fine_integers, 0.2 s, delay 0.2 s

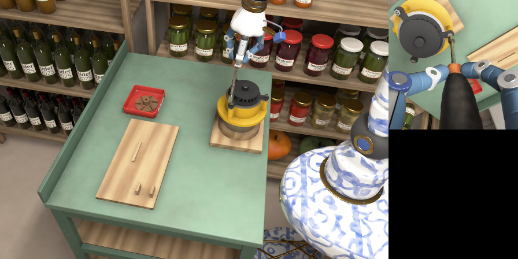R 392 -183 328, 9 2 -100, 90 43 9, 18, tips 0 -14 146, 17 9 145, -16 9 146. Base. Camera 386 595 879, 10 -67 -73, -98 -18 3
39199,-18263,32767,16369,25983,1004,1821,0,-1404,14566,1667,857,14528,-1631,881,14576,0,0,0

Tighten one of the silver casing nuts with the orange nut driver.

39427,-18411,32693,2138,31060,1280,350,0,-804,14266,-1033,357,13028,966,172,13076,6,8,-1
